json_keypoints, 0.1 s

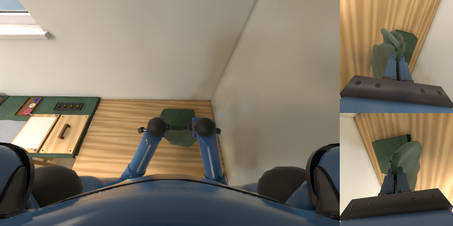R 398 -138 1134, 42 0 -91, -91 1 -42, 12. L 400 47 1134, 43 0 -90, 90 -1 43, 10. Base. Head 0 57. Camera 100 -4 1756, 54 0 -84, 0 -100 0
{"right": {"points": [347.0, -138.1, 1242.8, 411.9, -138.5, 1140.6, 383.2, -138.2, 1127.3]}, "left": {"points": [348.9, 46.0, 1242.6, 413.5, 46.4, 1140.4, 386.5, 46.7, 1127.7]}, "base": [0.0, 0.0, 0.000], "head": [0.002, 1.001]}

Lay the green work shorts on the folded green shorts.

{"right": {"points": [347.0, -135.0, 1243.7, 409.5, -135.8, 1140.5, 385.5, -135.6, 1129.3]}, "left": {"points": [348.7, 49.0, 1242.8, 411.7, 49.0, 1139.8, 388.1, 49.3, 1128.7]}, "base": [1.1, -14.0, -0.008]}
